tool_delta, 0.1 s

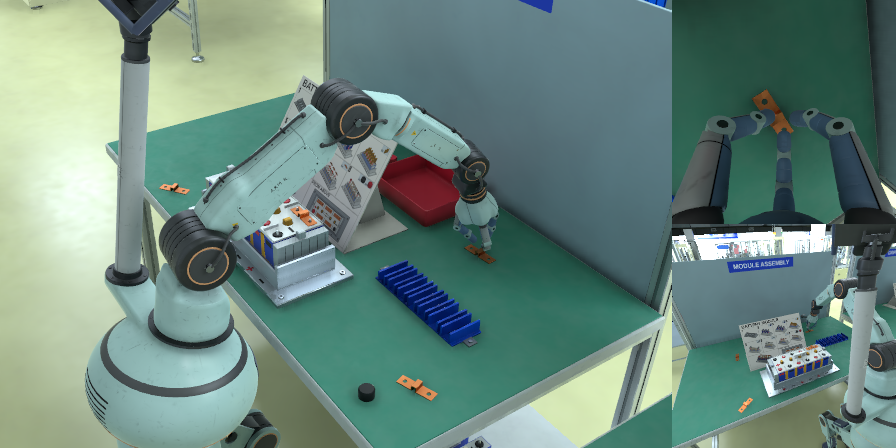R 343 1110 1583, 25 94 21, 92 -16 -36, 21, tips 0 -21 146, 14 8 145, -16 9 145. Base. Camera 1153, 0 56 83, 100 0 0

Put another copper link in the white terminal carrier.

R501501499511481500495t500502500i498498499m502498499 B500500500
